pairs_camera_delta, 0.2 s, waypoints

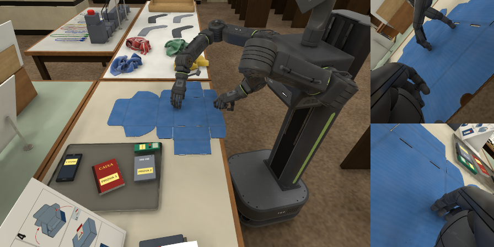R -21 -108 1094, -2 77 63, -24 61 -75, 77, tips 12 -7 104, 18 83 105, 4 82 104, -10 84 102, -24 84 88. L 176 -64 1020, -17 79 59, 98 17 6, 26, tips 13 -13 91, 13 -66 91, 5 -37 62, -8 -34 56, -18 -33 50. Base. Camera 642, 1 -76 -65

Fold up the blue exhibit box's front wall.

R: position x=+1 y=+9 z=+10 rotation rx=-0.4 ry=+0.1 rz=-0.2 grip=-3 thumb thumb_x=+1 thumb_y=+2 thumb_z=+0 middle middle_x=+0 middle_y=+1 middle_z=+0 ring ring_x=+0 ring_y=+0 ring_z=+0 | L: position x=-1 y=+0 z=+1 rotation rx=-0.2 ry=+0.2 rz=-0.4 grip=-1 thumb thumb_x=+0 thumb_y=+0 thumb_z=+0 index index_x=+0 index_y=+0 index_z=+0 middle middle_x=+1 middle_y=+0 middle_z=+1 ring ring_x=+0 ring_y=+0 ring_z=+0 little little_x=+0 little_y=+0 little_z=+0 | base forward=+0 left=-1 turn_left=+0.0
